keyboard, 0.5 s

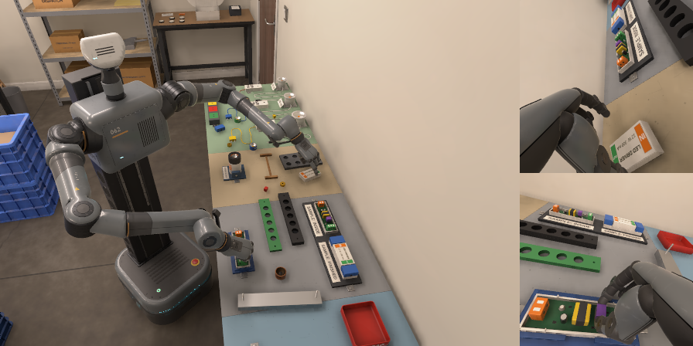R -59 1012 735, -2 94 35, 98 8 -15, 5, tips 16 31 123, 25 61 125, 6 44 64, -13 42 57. L 234 978 1177, 32 93 17, -59 6 80, 53, tips 16 1 123, 28 -93 125, 6 -44 75, -13 -40 67. Base. Camera 1050, 0 65 76, 100 0 0

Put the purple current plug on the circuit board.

R> r10 z11 thumb -1 -9 1 index 0 10 1 middle 0 0 4 ring 0 0 3 L> x1
